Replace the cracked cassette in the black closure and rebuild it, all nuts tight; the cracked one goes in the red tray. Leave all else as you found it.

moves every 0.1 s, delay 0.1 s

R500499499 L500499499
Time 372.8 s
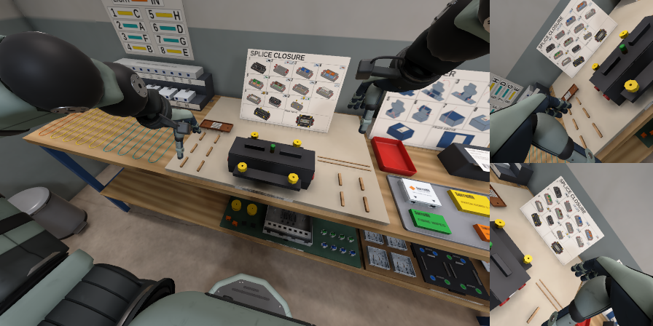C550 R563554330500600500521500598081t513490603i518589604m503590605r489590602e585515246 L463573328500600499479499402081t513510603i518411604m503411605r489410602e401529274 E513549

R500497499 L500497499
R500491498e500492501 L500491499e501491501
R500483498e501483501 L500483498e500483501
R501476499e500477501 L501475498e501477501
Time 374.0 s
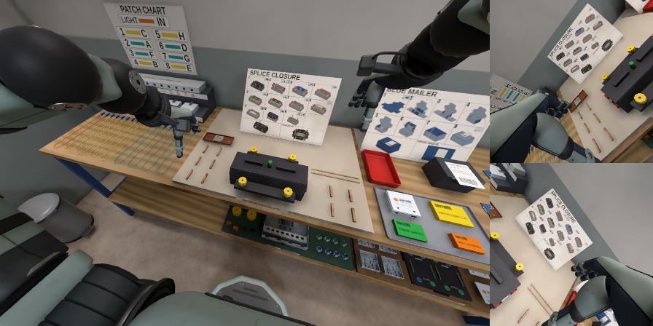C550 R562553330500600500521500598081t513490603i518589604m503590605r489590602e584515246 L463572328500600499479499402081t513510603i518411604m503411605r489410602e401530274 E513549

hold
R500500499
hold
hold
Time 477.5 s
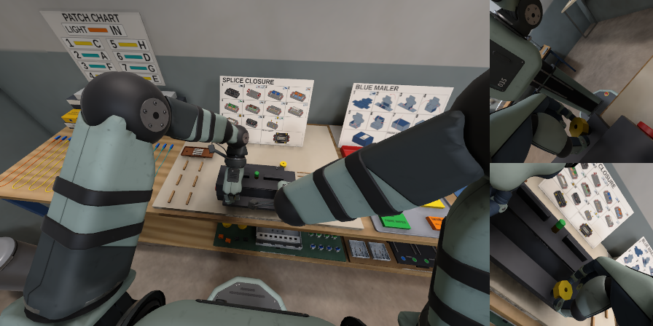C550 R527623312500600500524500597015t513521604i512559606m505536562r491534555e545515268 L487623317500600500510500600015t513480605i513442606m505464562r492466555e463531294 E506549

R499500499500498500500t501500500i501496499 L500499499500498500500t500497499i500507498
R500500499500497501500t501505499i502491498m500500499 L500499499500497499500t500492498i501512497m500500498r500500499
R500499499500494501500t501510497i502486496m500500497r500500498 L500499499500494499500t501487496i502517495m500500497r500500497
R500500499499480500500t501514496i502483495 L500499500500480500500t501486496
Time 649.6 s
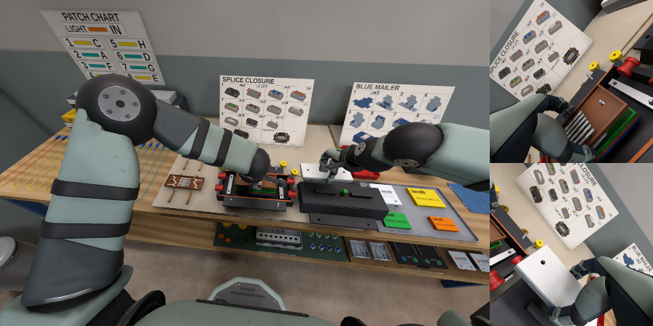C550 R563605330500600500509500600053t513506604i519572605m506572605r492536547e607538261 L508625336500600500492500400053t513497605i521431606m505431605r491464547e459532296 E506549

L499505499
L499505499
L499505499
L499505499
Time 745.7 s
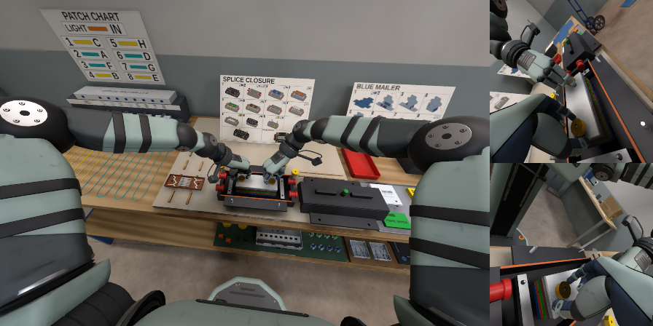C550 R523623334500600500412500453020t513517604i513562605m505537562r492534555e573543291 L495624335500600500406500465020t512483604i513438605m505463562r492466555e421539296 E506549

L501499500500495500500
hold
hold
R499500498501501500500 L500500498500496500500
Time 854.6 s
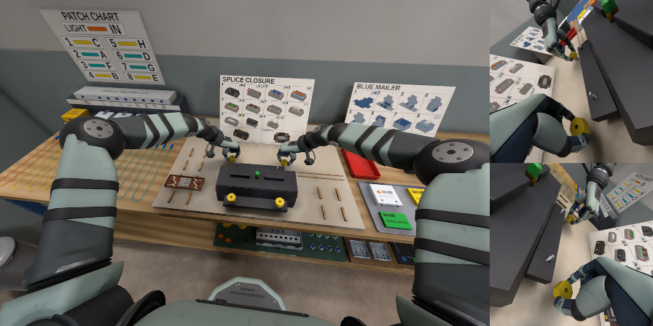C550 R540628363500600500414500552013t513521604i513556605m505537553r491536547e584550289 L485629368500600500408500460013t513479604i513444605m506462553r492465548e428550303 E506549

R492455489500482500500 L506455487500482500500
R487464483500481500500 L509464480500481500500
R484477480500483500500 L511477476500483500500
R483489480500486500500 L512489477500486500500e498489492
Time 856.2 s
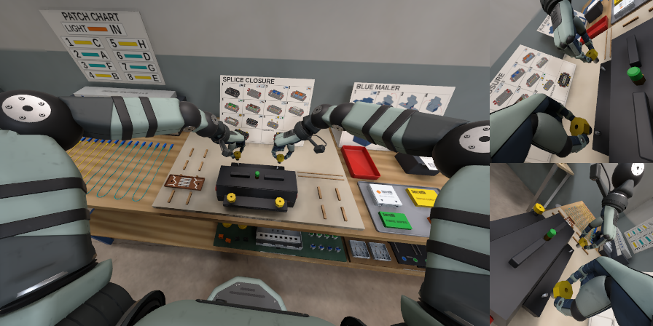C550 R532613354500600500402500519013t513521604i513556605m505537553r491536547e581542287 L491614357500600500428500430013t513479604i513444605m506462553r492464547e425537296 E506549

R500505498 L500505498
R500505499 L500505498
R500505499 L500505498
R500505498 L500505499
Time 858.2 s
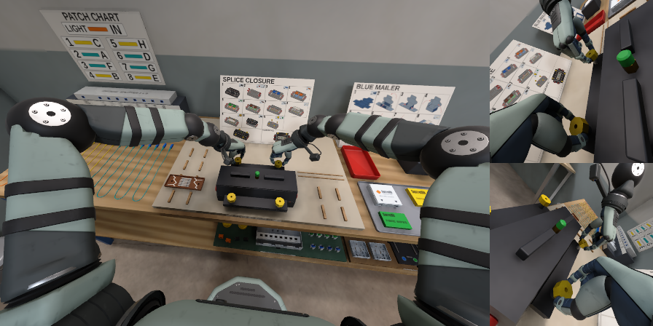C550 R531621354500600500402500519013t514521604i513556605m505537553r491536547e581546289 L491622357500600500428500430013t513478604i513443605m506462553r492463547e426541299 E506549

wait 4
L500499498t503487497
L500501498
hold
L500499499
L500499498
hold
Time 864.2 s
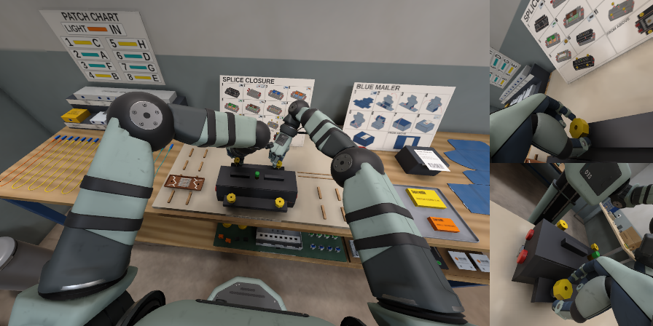C550 R531622354499600500435500424020t513516604i513562605m505536562r491534555e557568301 L491622356500600500549500413021t513484604i513438605m506463562r492466556e460540300 E506549

hold
hold
L499500500
R500499496 L499500500
hold
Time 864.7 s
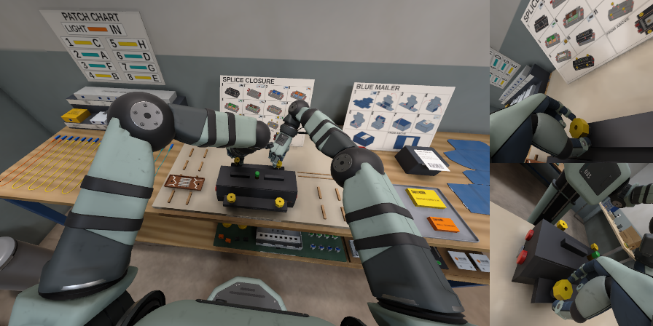C550 R531622354500600500435500424020t513516604i513562605m505536562r491534555e557568301 L491622357500600500549500413021t513484604i513438605m506463562r492466556e460540301 E506549

hold
hold
Rt500501500 Lt500498500i500502500e504499498
Rt500504500i500497500 Lt500495500i500506500
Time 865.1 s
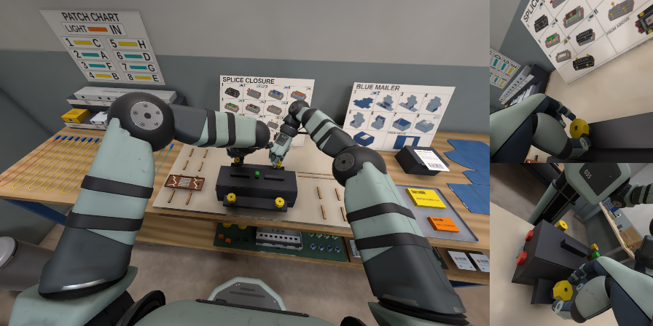C550 R531622353500600500435500424020t513516604i513562605m505536562r491534555e557567301 L491622357500600500549500413021t513484604i513438605m506463562r492466556e460540301 E506549

R501499498 L499499498e505497497
R501498498500501500500t500504500 L499500498500501500500t500496500i500506500e505497497
Rt500504500i500501500 Lt499501500i500506500
R500499497500501500500 L499500499500501500500t500496499i501506499
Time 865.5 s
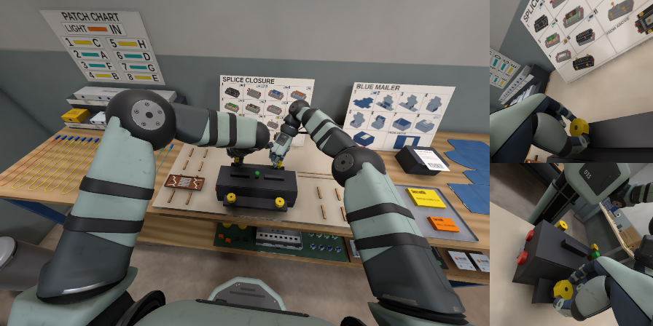C550 R531621354500600500434500425015t513520604i513560605m505536562r491534555e557568301 L491622357500600500548500413015t513480605i512442606m506463562r492466556e462538299 E506549

R500500497500502500500t500503500 L499500499500503500500t500490498i501510497m500500498r500500498
R500499497500507499500i500496500 L499500498500507500500t501484496i502514495m500500497
R500500497500523499500t501508498i501491499m500500498r500500498 L499499499500522500500r500500497
R500500497500539500500t501513496i501486497m500500497 L499499499500539500500t500484496i502514496m500500497
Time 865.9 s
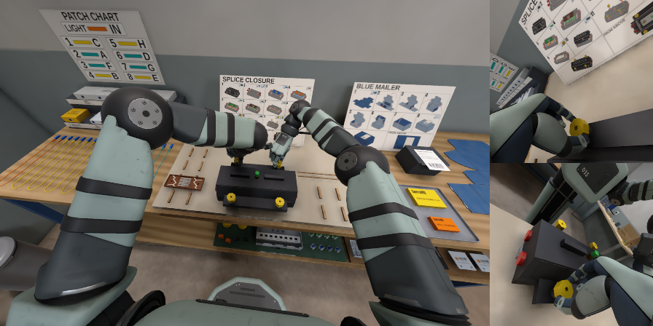C550 R531621353500600500431500428014t513522604i513561605m505536562r491534555e558566300 L491622357500600500544500410014t513480604i512444605m506463561r492466554e460537299 E506549

R500499498501550500500r500500498 L499499499501550500500t500485496r500500498
R500499498501555500500t503514497i502487497m500500497r500500498 L499499500501555500500m500500497r500500498
R500499498500557500500i502487497r500500498 L498499500500557500500e445510501
R500499499500558500500m500500497r500500498 L498499501500557500500m500500497r500500498
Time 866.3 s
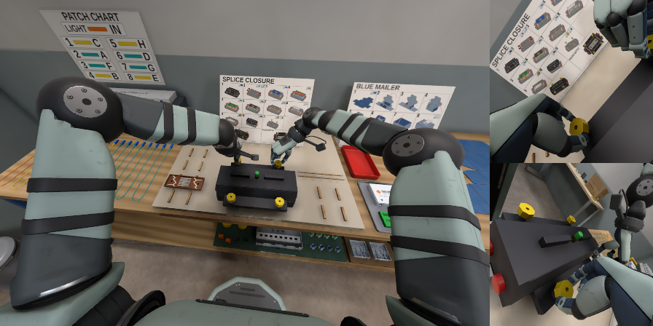C550 R531621353500600500401500485012t512523604i513559605m505536559r491534553e573549293 L491622357500600499480499402013t514479604i512444605m506463557r492466551e441534298 E506549

R499500499500557500500t503513496r500500498 L498499501501557500500
R500500498501557500500 L499499501501558500500i503515495m500500498r500500498
R500500498501557500500m500500497r500501498 L499499501500558500500
R500500499501557499500 L499499501500558499500t498486496m500499498r500499498
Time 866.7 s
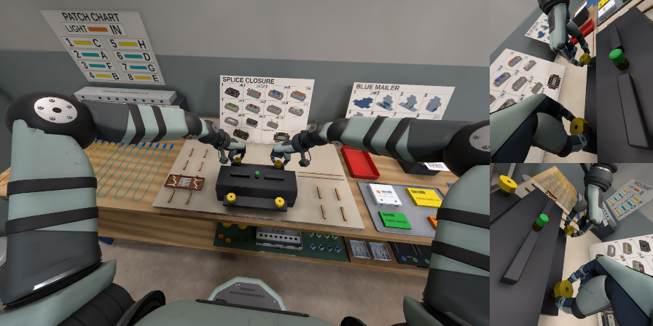C550 R531621353500600499429500571011t512524604i513559605m506536556r491534550e581537284 L491622357499600500410499457013t514479604i513444605m506463554r492466549e429542301 E506549

R499500499500557499500e469488505 L499499500500557499500
R499500499500557499500m500501499r500501498 L499499500500557500500
R499499499500557500500 L500499500500558501500
R499499499501556499500 L500499499501557500500t499487497r500499499
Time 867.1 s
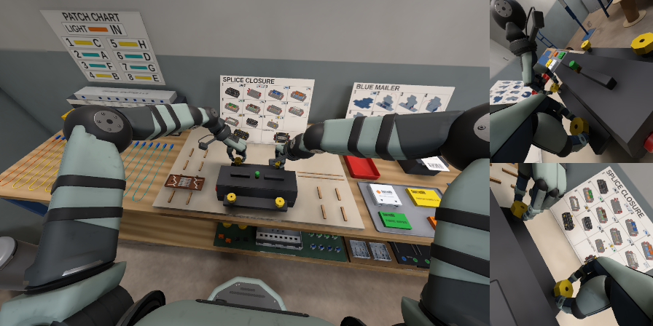C550 R531622353500600499503501600012t513524604i513559605m506537553r491535548e565533286 L491622357500600500407500537013t514478604i513443605m506462553r492465548e443553308 E506549

R499499499501550499500 L499499499501550500500
R499499499501540499500 L499499499500540500500e542544505
R500499498500524500500 L500499499500523501500
L501499498
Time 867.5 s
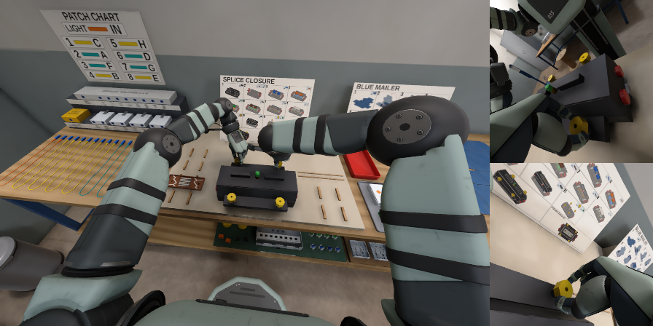C550 R531622353500600500559500581012t513523604i513559605m505537553r491536547e550536289 L491622357501600500445500583012t514477604i513442606m506462553r492464547e455565311 E506549

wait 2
R500499499t501510498i501490498 Lt499492498i501513497
Rt500503499i500497499 Lt499497499i500505499
Rt500499500i500501500 Lt500501500i500499500
R501500499500499500500 L500498498
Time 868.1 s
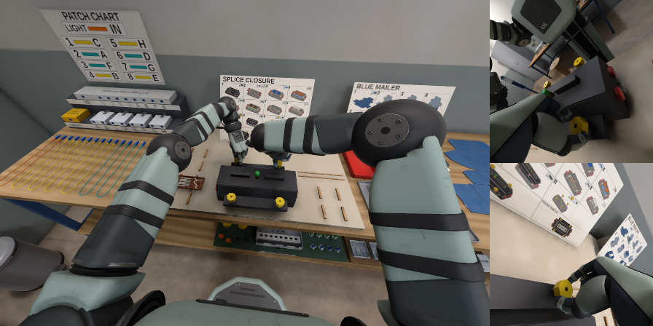C550 R531621353500600500565500576013t513523604i513560605m505537553r491536547e548537290 L491622357500600500451500587013t514477604i513441606m506462553r492464547e458567311 E506549

Rt500499500 Lt500501500
R501500499500499500500t500499500i500501500 L500499497500499500500t500501500i501500500
R500499499500498500500t500497500i500503500 L500499497500497500500t500503500i500498500
R500499499501494500500 L500499497500493500500t500503500i500497500
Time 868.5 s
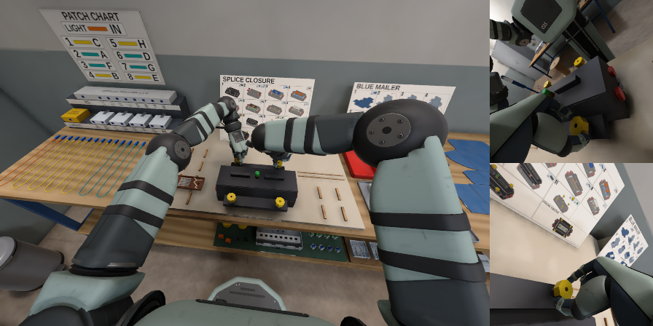C550 R531622353500600499564500577016t513521604i513561605m505537553r491536547e548537290 L491622357500600500450500587016t514479604i513439606m506462553r492464547e458567310 E506549

R501499499501484500500t500497500i500501500m500500501r500500501 L500499498500479500500t500503500
R501500499500473500500t500497500i500499500m500499505r500499504 L499499499500464500500t500503500i500500499m500501504r500501504
R501499499499465500500m500499506r500498505 L499498498500454500500t499502500m500501505r500502505
R500499499500462501500m500499506r500498505 L499498498500449500500t499502500i499501500m499500505r500502506
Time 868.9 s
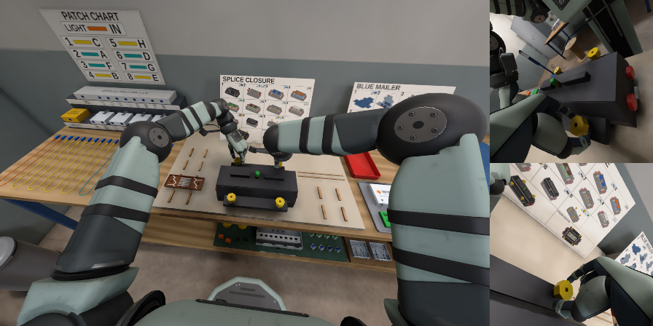C550 R531622353501600500534500594020t513517604i513562605m505536557r491534550e558533287 L491622357500600499417500555020t514483604i513438605m506463556r492465550e445554308 E506549

R501499499500461501500m500500504r500499504 L499498499501448500500m499500505r500501504
R501500499500461501500m500501503r500500503 L500499499501448500500m500500504r500500503
R501500499500461500500e538509495 L500500499500448499500m500500502r500500502
R501500499500460500500 L500499500500447499500m500500502r500500502
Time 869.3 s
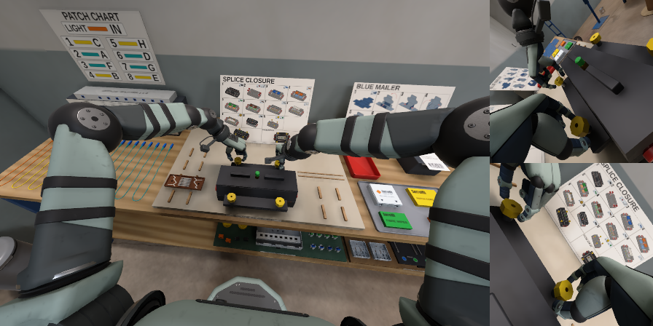C550 R531622353500600500485500599020t513517604i513562605m505537561r491533554e570532285 L491622357499600500400499492021t513484604i512438605m505463560r492466554e433546303 E506549

R501499500500460500500 L500499500501447500500
R501499500500461501500 L500499499501448500500
R501499499500461501500 L500499499500448500500
R500500499500461500500r500500501 L500499499500448500500e529490501
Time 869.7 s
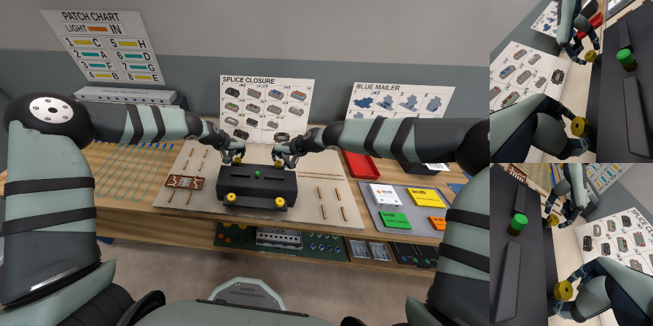C550 R531621353500600500434500575020t513517604i513562605m505537562r491534555e581537283 L491622357500600499433499426021t513484604i512438606m505463562r492466556e428539299 E506549

R500499499500460500500 L501499499501448500500
R500500499500460500500 L501500499501448500500
R500499499500461500500 L502500499500447500500
R499499499500462500500 L502500498500449499500
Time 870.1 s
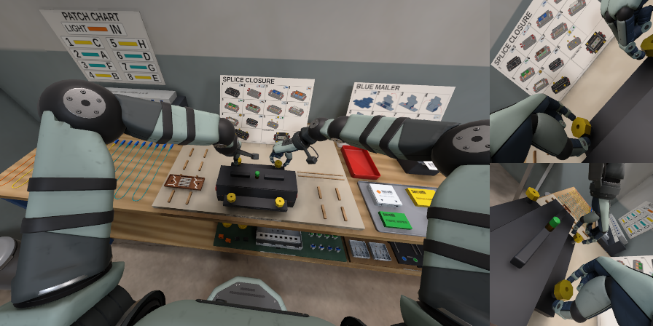C550 R531621353500600500402500521020t513517604i513562605m505537562r491534556e579544289 L490622357500600500511500401021t513484604i512438606m505463562r492466556e449535299 E506549

R499499499499466500500 L501500498500454500500
R499499498499473500500 L500500498500463500500e546512498
R499499498500485500500 L500501498500478500500
hold
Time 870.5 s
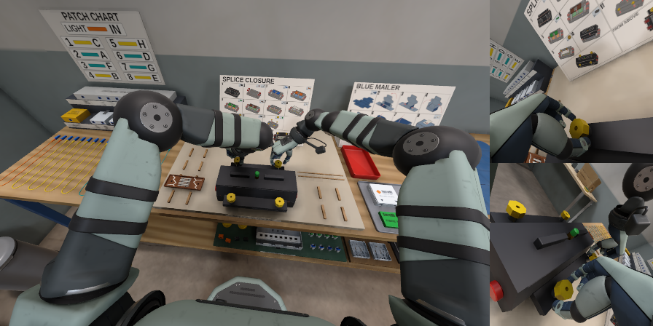C550 R531621353500600500402500482020t513517604i513562605m505537562r491534556e573550293 L491622357500600500560500420021t513484604i512438606m505463562r492466556e466539298 E506549

hold
R499499498500500500500
L499499499
hold
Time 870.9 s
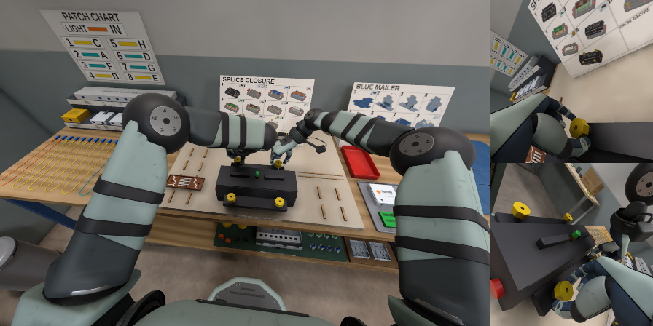C550 R531621353500600500402500481020t513517604i513562605m505537562r491534556e573550294 L491622357500600500560500420021t513484604i512438606m505463562r492466556e467539299 E506549

R499500500
hold
R499499500
hold
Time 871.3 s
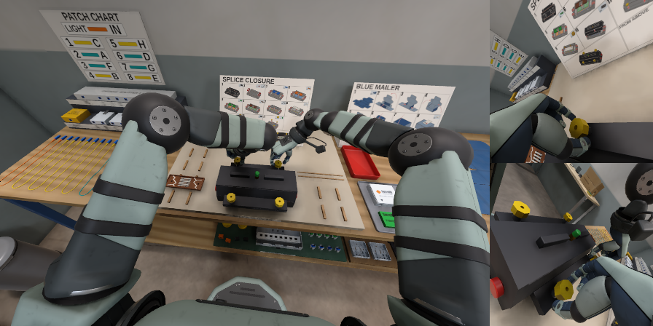C550 R531622353500600500402500481020t513517604i513562605m505537562r491534556e573550294 L491622357500600500560500420021t513484604i512438606m505463562r492466556e466539299 E506549

R499499499
hold
Rt500503500i500497500 Lt499497500i500504500
Rt500505500i500495500 Lt499496500i500506500
R499500498 L499500499t500496500i500506500
R499500498500501500500t500504500i499500500 L499500499500501500500t500496500i500506500
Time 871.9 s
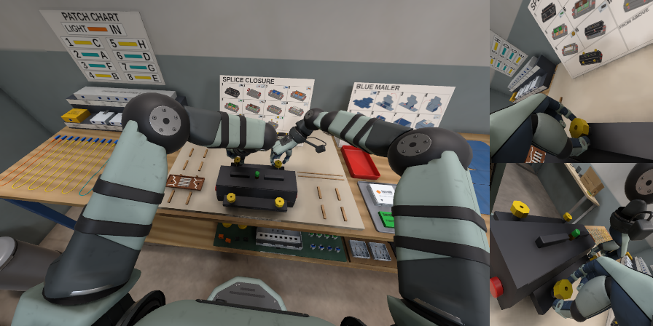C550 R531621354500600500402500481017t513519604i513560605m505537562r491534556e573550294 L491622357500600500560500420017t512482604i512441606m505463562r492466556e466539299 E506549

Rt500504500i500501500 Lt500501500i500502499
R500499499500501500500t500502499i500495499 L499499499t501495499i501507498r500500499
R499499499500502500500t500507498i501489498m500500498r500500498 L499499499500502500500t501489498i502512497m500500497r500500497
R499499499500503500500t501512497i502484496m500500497 L499499499500504500500t501486497i502515496
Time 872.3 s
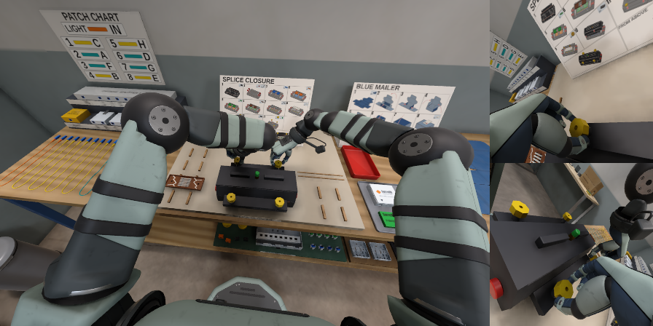C550 R531622353500600500402500482014t513522604i513560605m506537562r491534556e573550294 L491622357500600500560500420015t512481604i512443605m505463562r492466555e466539299 E506549

R500499498500511500500t501513497r500500497 L499499499500513500500
R500499498500522499500t501514496m500500497 L499499499500528500500t501485496i502514496m500500497r500500498
R500499499500532499500r500500498 L499499499500542500500r500500498
R500499499501537500500t503513496m500500497r500500498 L499499499500549500500m500500497r500500498
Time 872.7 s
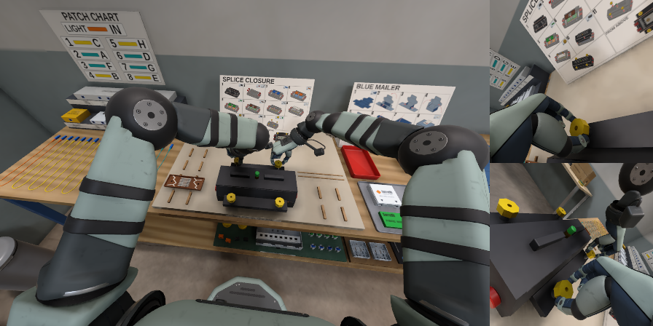C550 R531622353500600500400500504012t512523604i513558605m506537558r491534553e577545290 L491622357500600500534500406013t513480604i512445605m505463558r492466552e455535298 E506549

R500499499501539500500r500500498e516487486 L499499500500551500500
R500499499500539500500 L499498500500552500500m500500498r500500498
R500499499500539500500t502513497m500500498r500501498 L498498500500553499500
R499499499500539499500 L498499500501553499500t499486496m500500498r500499498
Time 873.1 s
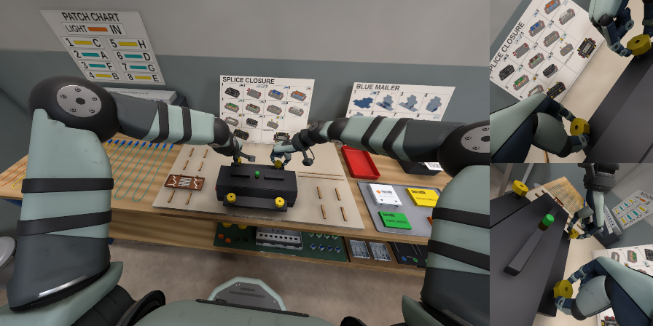C550 R531622354500600500414500551012t513523604i513558605m506537556r491534551e582541286 L491622357499600499471499404013t514479604i512444605m505463555r492466550e440534298 E506549

R499499498500539499500 L498499500501553499500
R500500499501539500500m500501498r500501498 L499498500500553500500
R500500499501539500500e480493504 L499498501500553500500t498487496i503515495m500499499r500499499
R500499499500539500500 L499499500500553500500
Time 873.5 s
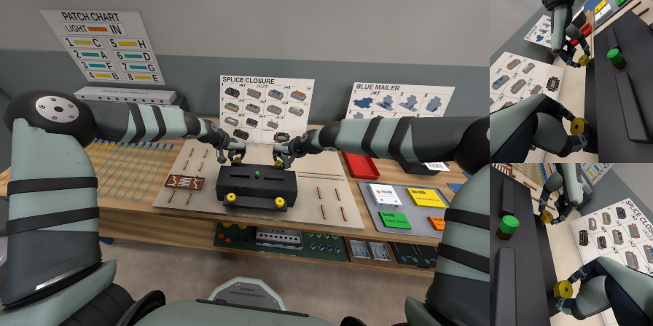C550 R531622353500600500455500589013t512522604i513557605m506537554r491535549e579535283 L491622357500600500413500450013t514479604i512444606m505463554r492465548e429539299 E506549

R499499499500540500500 L499499500500553500500
R499499499500540499500 L499499500500553500500
R499499499500539499500 L500499499500553500500
R499499499501539500500 L500499499501553501500
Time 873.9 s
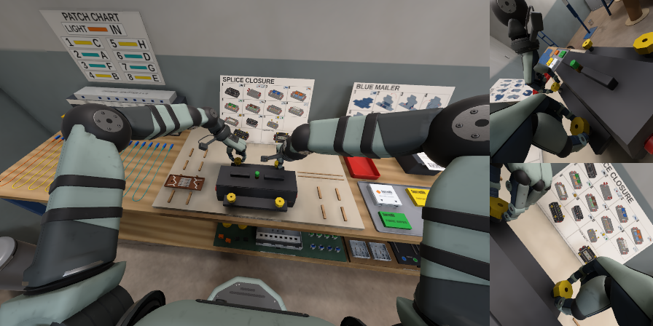C550 R531622353500600500510500599013t512522604i513557605m506538553r491535547e566533286 L491622357501600500403501524013t514478604i514443606m505462553r492464547e437548306 E506549

R499499499501537500500 L500499499501549501500
R499499499500532500500 L500499498500542501500
R499499499500522500500t503515496r500501499 L499498498500529501500
R499499499500511500500 L499498498500514501500
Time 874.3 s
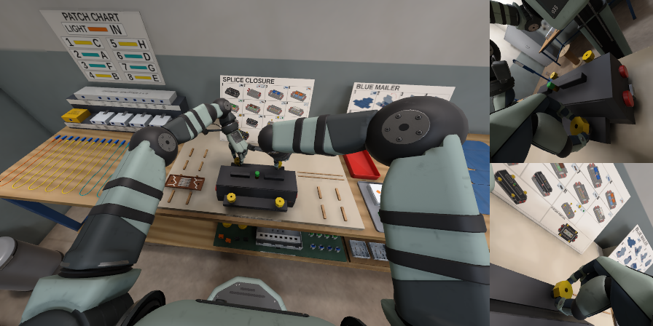C550 R531622353500600500558500581013t512522604i513557605m506538553r491535547e550536289 L491622357501600500440500580013t514478604i514443606m505462553r492464547e453564311 E506549

Lt498489497r500499499
hold
L500498498500500500500
hold
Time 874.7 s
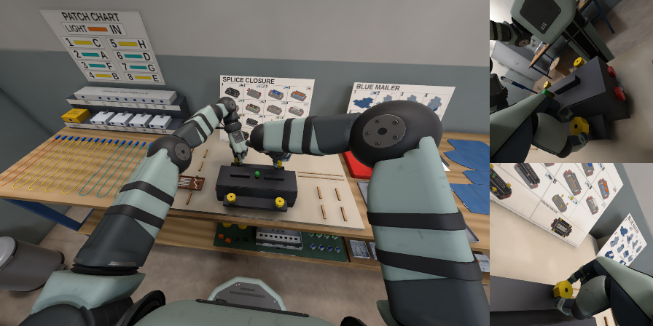C550 R531622353500600500566500575013t512522604i513557605m506538553r491536547e547537290 L491622357500600500451500587013t513478604i514443606m505462553r492463547e457569311 E506549

Rt504514496
hold
L499499497500500500500
hold
